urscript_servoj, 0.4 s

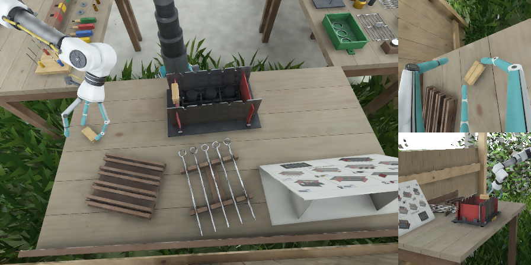R joints 80 64 -102 104 -143 85 115, 532 -495 53, 32 -62 -72, -33 64 -69, 95, tips 0 -54 200, 46 27 200, -47 27 200. Torso joints 393. Base. Camera 1012 -189 697, -43 13 -89, 36 93 -4
servoj([1.3889, 1.1222, -1.7810, 1.8147, -2.5017, 1.4918, 2.0006])
rq_move(117)
set_thumb([0.000, -0.054, 0.200])
set_index([0.046, 0.027, 0.200])
set_middle([-0.047, 0.027, 0.200])
set_torso([0.393])
set_base([0.000, 0.000, 0.0000])

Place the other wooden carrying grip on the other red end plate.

servoj([1.3461, 1.1026, -1.7879, 1.7829, -2.5299, 1.4549, 2.0232])
rq_move(116)
set_index([0.047, 0.028, 0.200])
set_base([0.000, 0.000, 0.0001])
